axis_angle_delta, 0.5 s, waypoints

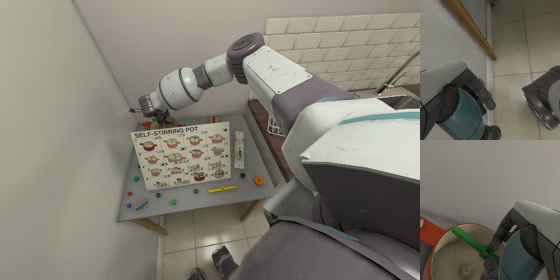R 792 -202 906, 4 -1 -100, 73 -68 3, 6, tips 25 38 133, 27 73 135, 9 56 79. L 78 222 561, -45 -1 -89, -89 0 45, 30, tips 21 -33 153, 30 -83 154, 6 -83 155. Base. Head -36 51. Camera 103 -44 1533, 51 -37 -78, -59 -81 0

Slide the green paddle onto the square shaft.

right position: 0.1 0.0 -6.2; rotation: -0.03 -0.03 1.00 4.4; gripper: 0.0; thumb: 0.0 0.3 -0.1; index: 0.1 -0.4 -0.2; middle: 0.0 0.0 0.2
left position: 0.0 0.0 0.0; gripper: 3.0; thumb: 0.0 0.0 0.0; index: 0.0 -0.1 0.0; middle: 0.0 0.0 0.0
base: 0.0 0.0 0.0
